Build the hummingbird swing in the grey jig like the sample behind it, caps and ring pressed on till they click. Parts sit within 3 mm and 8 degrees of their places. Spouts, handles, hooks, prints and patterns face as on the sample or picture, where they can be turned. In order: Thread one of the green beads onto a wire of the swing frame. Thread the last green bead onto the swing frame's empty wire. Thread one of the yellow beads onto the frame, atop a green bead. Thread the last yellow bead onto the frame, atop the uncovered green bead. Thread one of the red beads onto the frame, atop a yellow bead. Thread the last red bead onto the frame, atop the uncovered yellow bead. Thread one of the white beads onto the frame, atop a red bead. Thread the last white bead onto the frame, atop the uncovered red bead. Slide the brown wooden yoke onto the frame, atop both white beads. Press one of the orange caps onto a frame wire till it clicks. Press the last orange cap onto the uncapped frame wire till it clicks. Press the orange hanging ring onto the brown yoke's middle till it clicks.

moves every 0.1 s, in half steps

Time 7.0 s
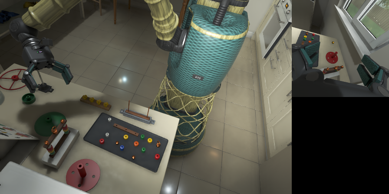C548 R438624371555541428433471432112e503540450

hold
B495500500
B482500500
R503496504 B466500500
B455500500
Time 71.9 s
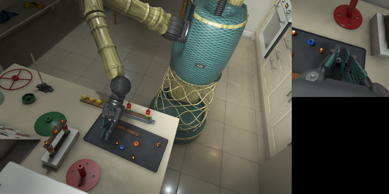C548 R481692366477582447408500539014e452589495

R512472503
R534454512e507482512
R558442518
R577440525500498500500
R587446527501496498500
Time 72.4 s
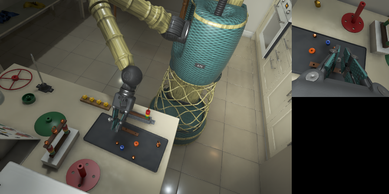C548 R495679371478582447407500538014e454583498

R591452532503494499500
R591454532502494501500
R593458532500494500500
R592460534501494498500
R578468532501496498500
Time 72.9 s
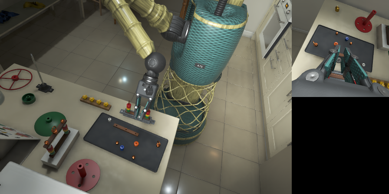C548 R518668379481582446406500533014e461572498

R562472527500496500500
R541482521
R522488515
R508494506
hold
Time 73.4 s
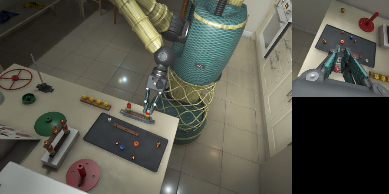C548 R526664384481582446405500532014e465568498

hold
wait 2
R502500510
R502500519
R505500527
R506500529
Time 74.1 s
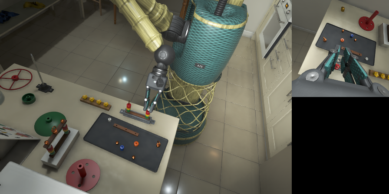C548 R526665387481582446405500532014e464568501

R503500526
R503502521
R503504512
R502506505
R501506503
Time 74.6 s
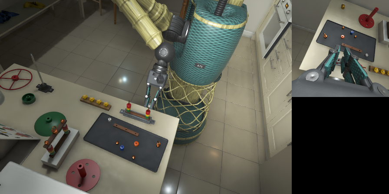C548 R527665392481582446405500532014e463568504

R501508503
R502510501
R501510498
R501506498
R500502500
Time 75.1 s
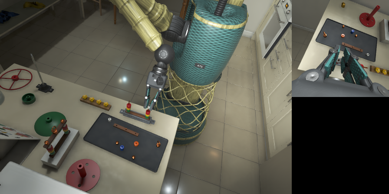C548 R527668392481582446405500532014e463569502

hold
hold
R500508500
R502516501
R502524501
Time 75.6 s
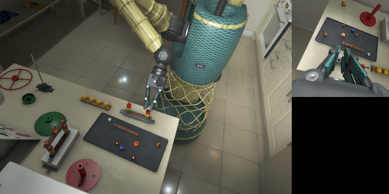C548 R527670392481582446405500532014e462570502

R500528500
R500522500
R500514500500500500516
hold
hold
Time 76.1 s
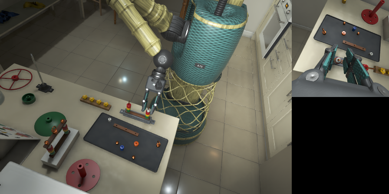C548 R527674392481582446405500532031e462571499

hold
R501500498
R496494489
R489488477
R469480461500502500500
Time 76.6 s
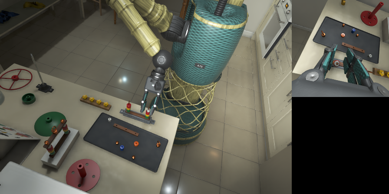C548 R525673389481582446405500532031e462571499

R447480453500504500500
R422488459500504500500e475524519
R408502475500506500500e465536532
R401518494500508500500
R403526505500506500500
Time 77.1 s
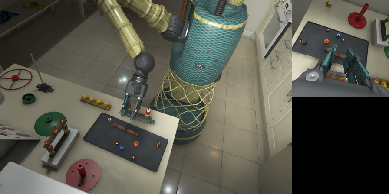C548 R502673382479582447407500537031e456578505

R406532516499506502500
R413536521499508502500
R428536522
R445530518499504502500
R465524513
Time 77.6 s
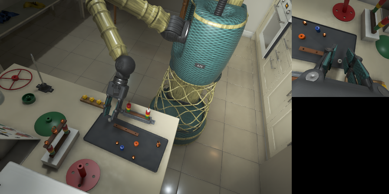C548 R483682387476582448409500541031e447589517

R481516507500502500500
R494508504
hold
hold
hold
hold
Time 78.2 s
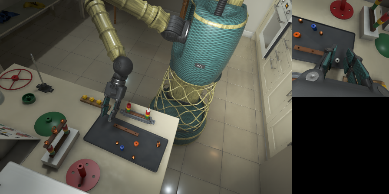C548 R481683387476582448409500542031e446591518

R500512500
R501524498
R501536498
R502538501
R502530501
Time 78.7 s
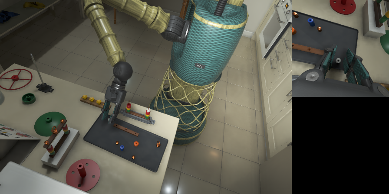C548 R481691387476582448409500542031e446594515

R500518500
hold
R502502501
R502500501500500500469
hold
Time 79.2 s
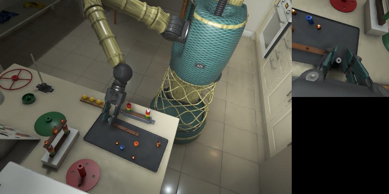C548 R481693387476582448409500542019e445595514

hold
hold
R503496499
R503486499
R502474501
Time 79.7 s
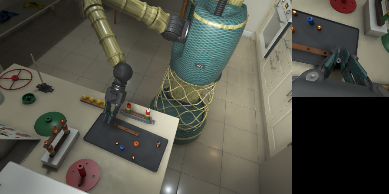C548 R481691387476582448409500542014e445594515

R506452501
R513430500500498500500
R528418502500494500500
R545416503500490500500
R559430506502490501500
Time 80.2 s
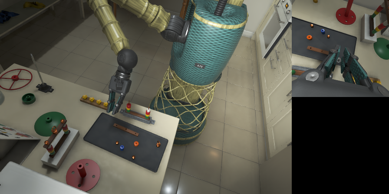C548 R488672388479582447407500537014e448587520

R568446510502490501500
R565464513500492500500
R553476514500494500500
R534486512
R519492511
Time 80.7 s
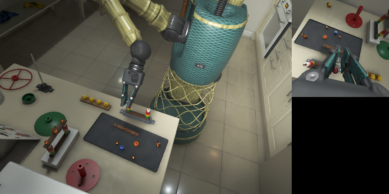C548 R502665391481582446405499532014e453579520

R507496508
hold
hold
hold
hold
R503498508
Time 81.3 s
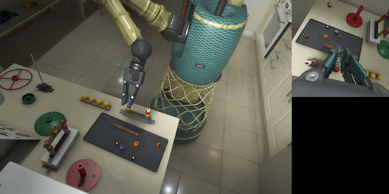C548 R502664392481582446405499532014e453579520

R503500517
R503500526
R505502531e485522526
R505502527e481530522
R504504520e482530516
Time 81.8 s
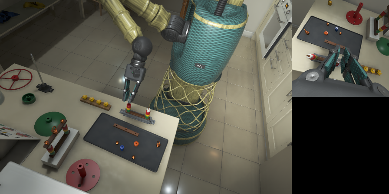C548 R503665398481582446405499532014e450584526

R501504512500500500500e484528510
R501504507e487526505
R501504503e491516500
R502508501
R503510499
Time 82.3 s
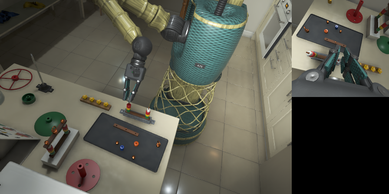C548 R503666400481582446405500532014e447589527

R502510501
R500506500
hold
hold
hold
R502508501
